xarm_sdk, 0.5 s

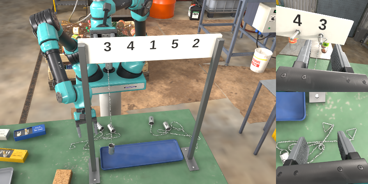R 692 -193 64, 52 6 -85, 11 -99 0, 64. L 752 -103 540, 99 -5 13, -5 -100 -1, 45. Camera 1525 -183 910, -78 21 -60, 23 97 4
right.set_servo_cartesian([692.3, -192.7, 63.8, -180.0, -31.5, 6.4])
right.set_gripper_position(577)
left.set_servo_cartesian([751.9, -103.0, 539.8, -3.0, -82.5, -179.9])
left.set_gripper_position(404)

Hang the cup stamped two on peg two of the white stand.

right.set_servo_cartesian([711.4, -206.0, 48.4, -180.0, -30.3, 10.2])
right.set_gripper_position(543)
left.set_servo_cartesian([734.7, -29.8, 472.8, 147.8, -85.0, 28.7])
left.set_gripper_position(540)
